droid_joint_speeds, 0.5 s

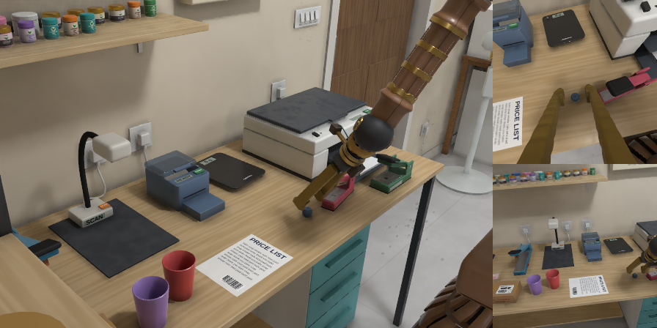R joints -52 21 130 -73 29 -56, 561 458 844, 55 -6 -84, -10 -99 0, 58. Camera -144 1505 1584, 60 -66 -46, -73 -69 3

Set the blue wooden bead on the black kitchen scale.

[0.00, 0.02, 0.01, -0.04, -0.01, 0.05, 0.59]
